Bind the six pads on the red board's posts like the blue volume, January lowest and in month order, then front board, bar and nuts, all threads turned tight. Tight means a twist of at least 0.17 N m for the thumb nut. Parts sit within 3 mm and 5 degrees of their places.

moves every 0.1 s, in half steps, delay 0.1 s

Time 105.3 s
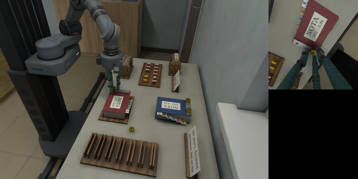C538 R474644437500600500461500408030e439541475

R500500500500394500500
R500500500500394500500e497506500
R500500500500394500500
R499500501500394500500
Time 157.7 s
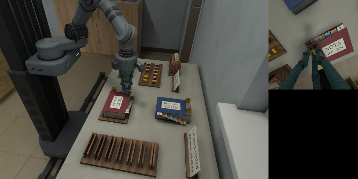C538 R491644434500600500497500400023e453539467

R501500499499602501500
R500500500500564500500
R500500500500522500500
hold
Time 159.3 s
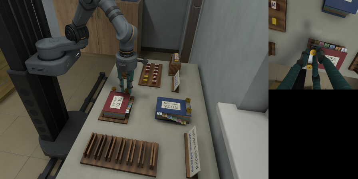C538 R491644434500600500584500446030e453537465

R500498500501396501500
R500500500500396500500
R500500500500396500500e500500500
R499500501501396501500
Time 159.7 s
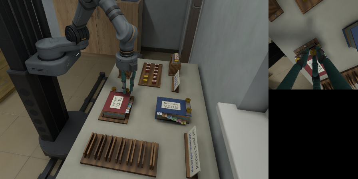C538 R491644434500600499598500522030e454536465

R500500500501396501500
R500500497501396499500
R500500500501398499500
R499500501500396500500
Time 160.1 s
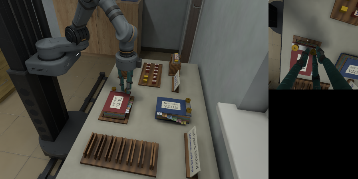C538 R491644434500600500553500585030e453535463

R500500500500396500500
R500500500501396501500
R500500500500396500500
R500500500500396500500
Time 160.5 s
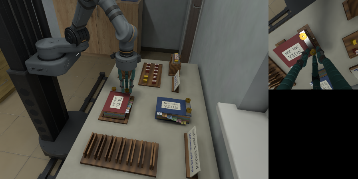C538 R491644434500600500486500599030e453534462

R500500500500396500500
R500500500500396500500
R501500499500396500500
R500500500501396501500
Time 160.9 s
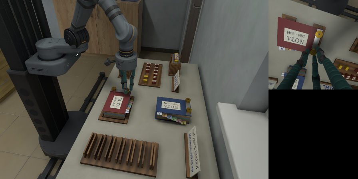C538 R491644434501600500419501559030e453533460

R500500500501396501500
R500500500500396500500e499498499
R500500500500400500500
R500500503500422500500
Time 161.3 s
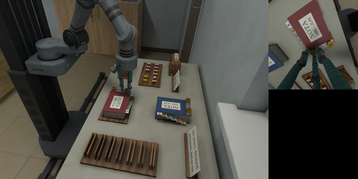C538 R491644434500600500403500475030e453532458

R500500500500444500500
R500500497500454500500
R500500500500456500500
R500500500500464500500
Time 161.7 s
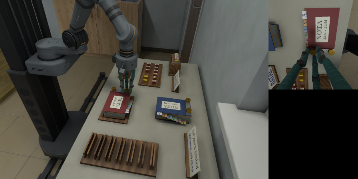C538 R491644434500600500418500443030e453532457

R500500500500482500500
hold
hold
R500500500500512500483
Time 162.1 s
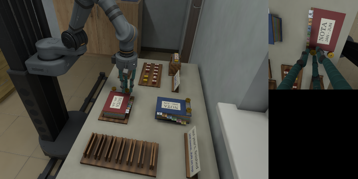C538 R491644434500600500426500433030e452531456

R500500500500530500500
R500500500500562500500
R500500500500592500500
R500500500500608500500
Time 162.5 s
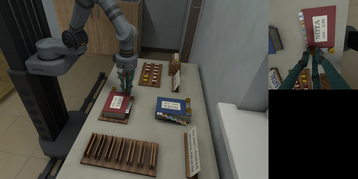C538 R491644434500600500404500472023e453532457

R500500500500610500500
R500500500500610500500
R500500500499610499500
R500500500499610499500
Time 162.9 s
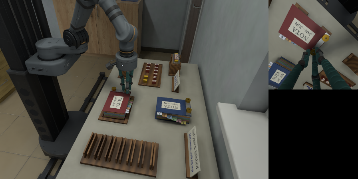C538 R491644434500600500415500553023e453532459

R500500500500610500500
R500500500500610500500
R500500500500610500500
R500500500500610500500
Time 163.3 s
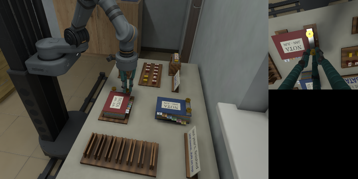C538 R491644434500600500472500596023e453533460

R500500500499610499500
R500500500499610499500
R500500500500610500500
R500500500500612500500
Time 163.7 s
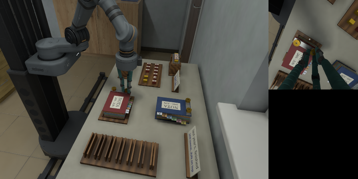C538 R491644434500600500552500585023e454534462

R500500500500612500500
R500500500500610500500
R500500500500610500500
R500500500500610500500
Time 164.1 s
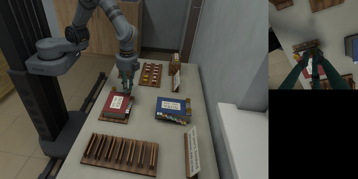C538 R491644434500600500600500508023e454536463

R500500500500612500500
R500500500500612500500
R499500501500612500500
R499500501500612500500
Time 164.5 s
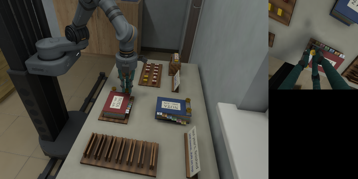C538 R491644434500600500579500439023e454536464

R499500501499610501500
R499500501500610500500
R499500501500612500500
R500500503500616500500
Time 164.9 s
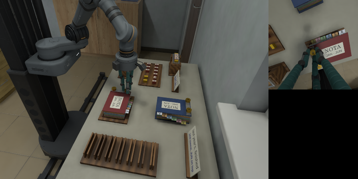C538 R491644434500600500510500400024e453538466

R501500501500610500500
R500500500500570500500
R497500500501528501500
hold
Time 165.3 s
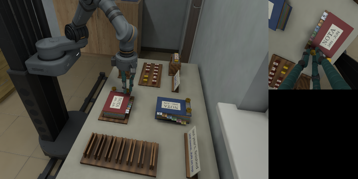C538 R491644434500600499452499413023e453539467

hold
R501498501500524500500
R501498501500544500500
R501498501501534499500
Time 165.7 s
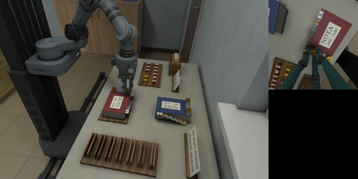C538 R491644434500600500438500421023e453539467

hold
R500498500500506500500
hold
hold
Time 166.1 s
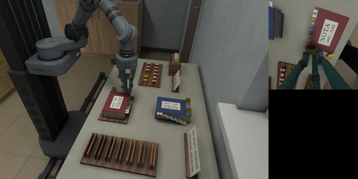C538 R491644434500600500433500426023e453539466

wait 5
R500496500499514499500
R500496500499528499500e495510510
R500496500500532500500e491532519
R499498499500520500500
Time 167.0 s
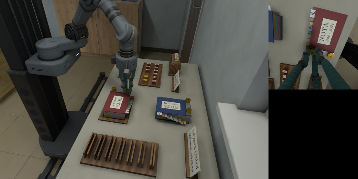C538 R491644434500600500427500432023e453540467

hold
R499498499
hold
R497498500500500500527
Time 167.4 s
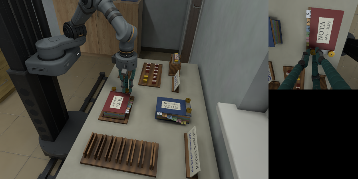C538 R491644434500600500421500438023e452543469

hold
R499498499
hold
hold
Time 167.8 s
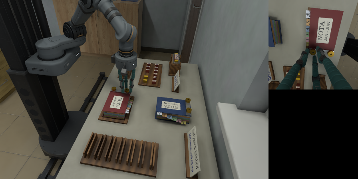C538 R491644434500600500421500438036e452543469

hold
R500496500
R500474500
R500448500499498499500
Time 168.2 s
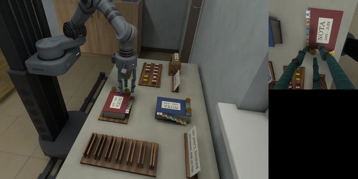C538 R491643434500600500421500438050e451542469

R501424501495484488500
R503412500489470477500
R503412500487460468500
R506422500487454466500
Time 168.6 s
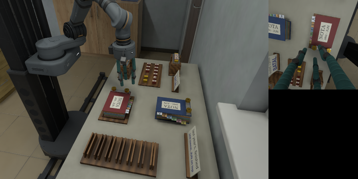C538 R492626434513599495432506427050e440532478

R506442500488460473500
R504460499491472481500
R501478499496486490500
hold
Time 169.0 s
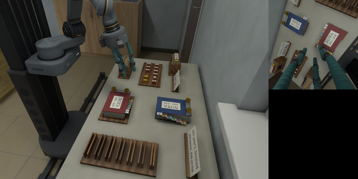C538 R493614434533594493455510411050e432528482

hold
R501502501500500500500
hold
hold
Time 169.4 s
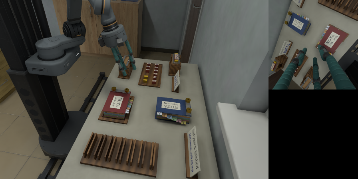C538 R493614434534594494456510411050e431528482

hold
hold
R500502500
hold
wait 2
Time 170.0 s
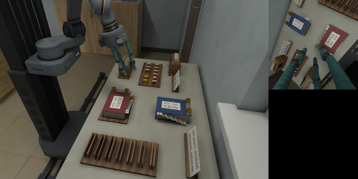C538 R493614434534594494456510411050e432528482

hold
hold
hold
hold
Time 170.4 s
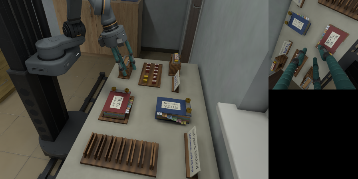C538 R493614434534594494456510411050e432528482

hold
hold
hold
hold
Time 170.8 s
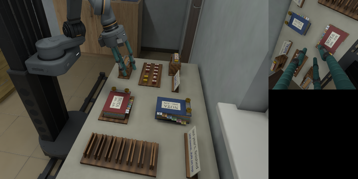C538 R493614434534594494456510411050e432528482

done
